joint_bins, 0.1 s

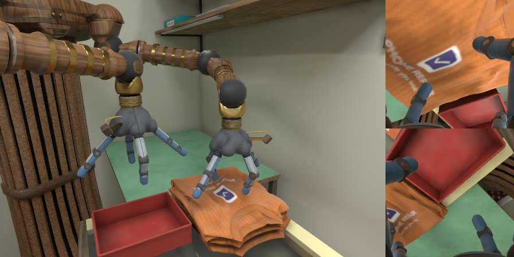R joints 40 91 -100 128 84 -82 -56, 505 -92 1078, 0 0 -100, -82 58 0, 129, tips 0 -75 179, 146 0 158, 0 74 179, -146 0 157. L joints 29 82 -100 89 82 -80 -138, 723 85 997, -1 -1 -100, 95 -32 0, 99, tips 0 59 179, 146 0 157, 0 -59 179, -144 0 159. Torso joints 453. Base. Camera 969 -572 1377, -48 83 -28, 87 49 -3

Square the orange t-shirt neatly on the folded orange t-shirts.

128 128 128 128 128 128 128 169 128 128 128 128 128 128 128 128 128 128 128 128 127 129 130 124 128 127 128 130 128 128 128 128 128 128 128 128 128 128 128 128 128 128 128 128
